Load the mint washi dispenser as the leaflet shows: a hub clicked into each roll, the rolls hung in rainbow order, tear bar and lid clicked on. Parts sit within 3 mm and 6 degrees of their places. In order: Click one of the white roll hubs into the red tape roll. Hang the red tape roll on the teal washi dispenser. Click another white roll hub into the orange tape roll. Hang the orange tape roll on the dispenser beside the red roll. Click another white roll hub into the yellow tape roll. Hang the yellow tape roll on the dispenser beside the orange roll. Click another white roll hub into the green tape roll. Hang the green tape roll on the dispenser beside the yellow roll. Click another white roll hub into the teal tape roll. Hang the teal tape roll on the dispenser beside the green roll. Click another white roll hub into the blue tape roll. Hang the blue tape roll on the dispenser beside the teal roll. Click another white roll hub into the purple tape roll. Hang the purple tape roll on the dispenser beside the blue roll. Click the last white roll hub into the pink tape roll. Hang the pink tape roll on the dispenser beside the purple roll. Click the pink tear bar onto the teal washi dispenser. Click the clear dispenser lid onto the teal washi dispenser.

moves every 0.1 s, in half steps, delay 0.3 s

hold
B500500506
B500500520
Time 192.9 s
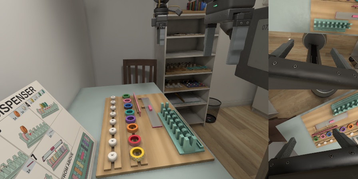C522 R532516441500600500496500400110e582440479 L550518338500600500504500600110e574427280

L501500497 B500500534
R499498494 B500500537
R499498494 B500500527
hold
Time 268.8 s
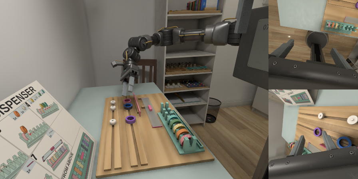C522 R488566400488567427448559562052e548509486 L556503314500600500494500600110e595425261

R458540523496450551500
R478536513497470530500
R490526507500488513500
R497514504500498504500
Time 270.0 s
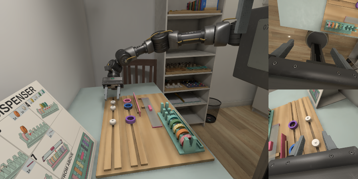C522 R467579411499557418400500501046e536514465 L555503314500600500494500600110e595425261

R499522498
R499514498
R500506500
R501502502
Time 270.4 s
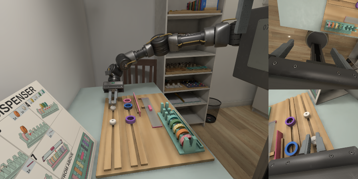C522 R468585411500557418400500500016e536519463 L555503314500600500494500600110e595425261

R501502502500500500484
R500502500
hold
hold
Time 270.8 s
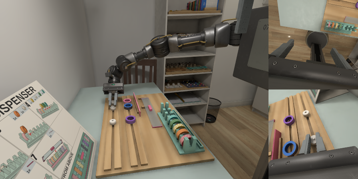C522 R468587411499557418400500500016e536520462 L556503314500600500494500600110e595425261

hold
hold
R500500500
R504488503
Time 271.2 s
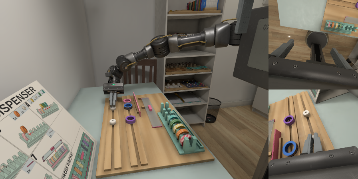C522 R468587411499557418400500500005e536520462 L556503314500600500494500600110e595425261

R512472505
R536458522500498500500
R563458536500492500500
R575472543500486500500
R572492540499482498500
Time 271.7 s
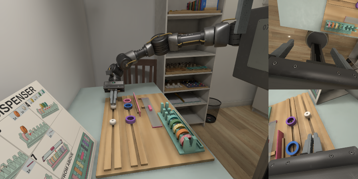C522 R469584412500557418400500500005e537518465 L555503314500600500494500600110e595425261

R550504529499484498500
R530506516499488498500
R514504506
R506502504500496500500
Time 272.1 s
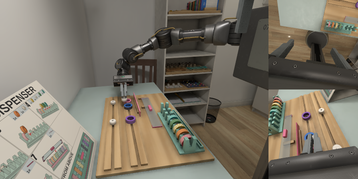C522 R482579420506557418400499493005e544510480 L556503314500600500494500600110e595425261

hold
hold
R503500483
R504500467
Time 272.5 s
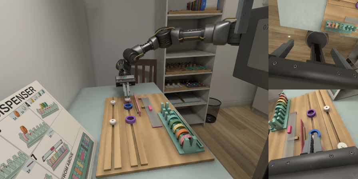C522 R486580422511557419401500486005e544509481 L555503314500600500494500600110e595425261

R504502462
R504506469
R504512480
R500514491
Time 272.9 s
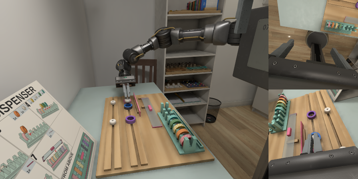C522 R487580418511557419401500486005e544509480 L555503314500600500494500600110e595425261

R501516497
R502520499
R500524500
R500526500
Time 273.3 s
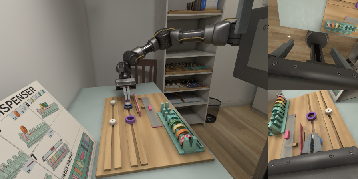C522 R487582414511557419401500486005e543511479 L555503314500600500494500600110e595425261

R500524500
R500522500
R501524502
hold
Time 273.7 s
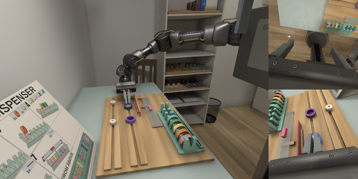C522 R487587414511557418401500486005e543514478 L556503314500600500494500600110e595425261

hold
R500510500
R500498500506502499540
R500496500504500498540
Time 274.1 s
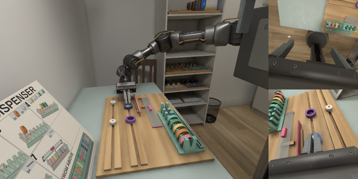C522 R488587414511556418401499486005e543515477 L556503314500600500494500600110e595425261

R500496500502500499540
R502496499500500500540
R502496499501500502540
R500500500500500500540
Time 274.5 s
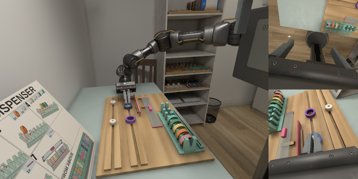C522 R487587414511557419401500487005e543514478 L555503314500600500494500600110e595425261

R498502501500500500532
R500500500
hold
hold
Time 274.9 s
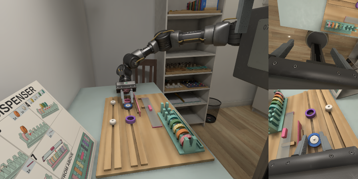C522 R488586414511557419401500487035e543514478 L556503314500600500494500600110e595425261

R500502500
R500516500
R500526500
R500522500
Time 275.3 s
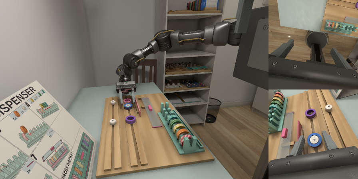C522 R488586414511557419401500487053e543513478 L556503314500600500494500600110e595425261

R500508500500500500477
hold
hold
hold
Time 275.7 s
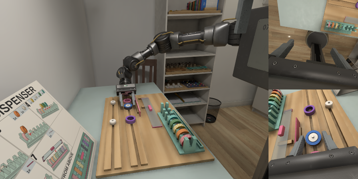C522 R487590414511557419401500487053e543516477 L555503314500600500494500600110e595425261

hold
hold
R500498500
R502490499
R504480498501502497500
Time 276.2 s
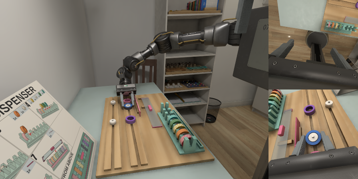C522 R487590414511557419401500487044e543516477 L555503314500600500494500600110e595425261

R506462495501508488500
R509448491504520476500
R520442486505536457500
R528442479508548440500
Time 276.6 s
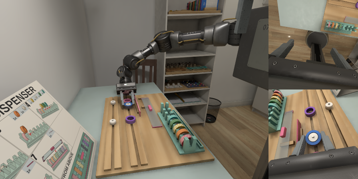C522 R488588414511557419401502488044e543515478 L555503314500600500494500600110e595425261

R534448474508554431500
R538458470510556430500
R546466468509558428500
R550470466509558428500
